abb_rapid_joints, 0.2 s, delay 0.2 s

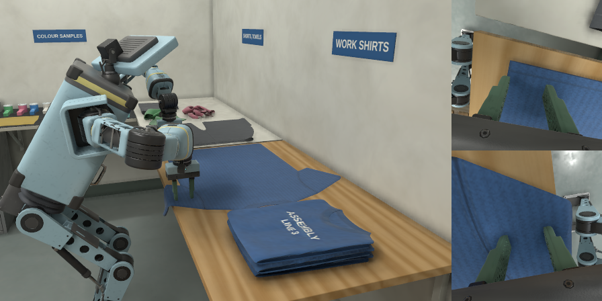R joints 128 73 -109 140 -100 80 -23, 345 -293 15, 1 1 -100, -100 -2 -1, 45. L joints -18 136 39 133 -82 56 -16, 386 228 48, 0 -1 -100, 100 1 0, 45. Torso joints 326. Base. Camera 120 -1558 588, 28 91 -30, 96 -29 -1
T_ROB_R: MoveAbsJ [128.3,73.1,-109.2,140.1,-99.6,79.5,-23.3], vmax, fine, tool0;
T_ROB_R: g_MoveTo 45.0;
T_ROB_L: MoveAbsJ [-17.7,135.7,38.6,133.2,-81.7,56.3,-15.6], vmax, fine, tool0;
T_ROB_L: g_MoveTo 45.0;
Set_torso [325.6];
Set_base [0.0,0.0,0.0];

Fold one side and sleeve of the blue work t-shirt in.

T_ROB_R: MoveAbsJ [127.9,71.0,-108.4,136.5,-98.7,79.1,-25.0], vmax, fine, tool0;
Set_base [0.1,-0.3,0.0];
